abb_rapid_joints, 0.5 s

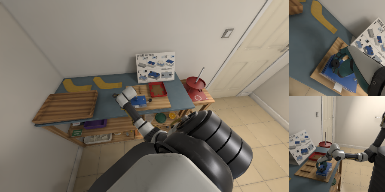R joints 15 1 90 -16 -72 29, 518 -285 891, 0 1 -100, 88 -48 0, 23, tips 14 28 124, 24 66 125, 5 66 125, -10 42 56, -22 42 51. Torso joints 440. Base. Head -41 50. Camera 50 -53 1539, 49 -42 -76, -65 -76 0
MoveAbsJ [14.7,1.3,90.3,-15.9,-72.2,29.5], vmax, fine, tool0;
g_MoveTo 23.4;
Set_thumb [14.4,27.6,123.8];
Set_index [24.0,65.9,125.2];
Set_middle [5.5,66.1,124.5];
Set_ring [-10.2,42.3,55.8];
Set_little [-22.1,42.1,50.7];
Set_torso [440.4];
Set_base [0.0,0.0,0.0];
Set_head [-40.7,49.7];

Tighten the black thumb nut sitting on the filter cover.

MoveAbsJ [29.7,-6.0,63.7,-42.5,-94.2,89.5], vmax, fine, tool0;
g_MoveTo 8.8;
Set_thumb [17.5,47.6,117.8];
Set_index [22.6,54.9,121.8];
Set_middle [5.4,57.1,121.4];
Set_ring [-9.9,43.5,55.5];
Set_little [-21.7,42.1,50.6];
Set_base [-0.1,0.0,0.0];
